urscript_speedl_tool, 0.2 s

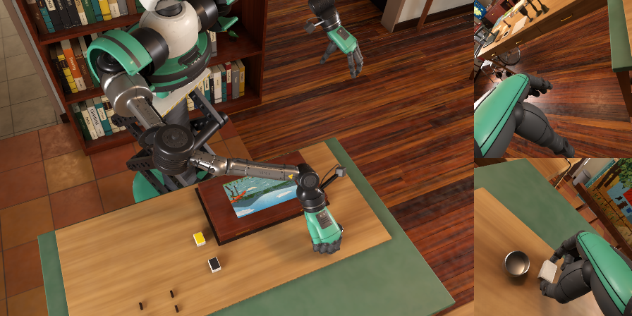R 236 1048 523, 0 100 0, 51 0 -86, 20, tips 15 22 124, 15 70 125, 6 43 74, -10 41 66, -22 39 60. L 337 927 1100, 1 100 0, -82 1 58, 96, tips 15 12 123, 21 -106 124, 4 -106 125, -13 -107 122, -28 -104 102. Base. Camera 1075, 0 79 61, 100 0 0

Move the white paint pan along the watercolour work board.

speedl(in_tool([-0.004, -0.001, -0.051, 0.00, 0.00, 0.00]), a=5) # right
rq_move(216) # right
set_thumb([0.000, 0.016, 0.000]) # right
set_index([0.001, -0.015, 0.000]) # right
set_middle([0.000, 0.000, 0.000]) # right
set_ring([0.000, 0.000, 0.000]) # right
set_little([0.000, 0.000, 0.000]) # right
speedl(in_tool([0.000, 0.000, 0.000, 0.00, 0.00, 0.00]), a=5) # left
rq_move(0) # left
set_thumb([0.000, 0.000, 0.000]) # left
set_index([0.000, 0.000, 0.000]) # left
set_middle([0.000, 0.000, 0.000]) # left
set_ring([0.000, 0.000, 0.000]) # left
set_little([0.000, 0.000, 0.000]) # left
set_base([0.000, 0.000, 0.00])
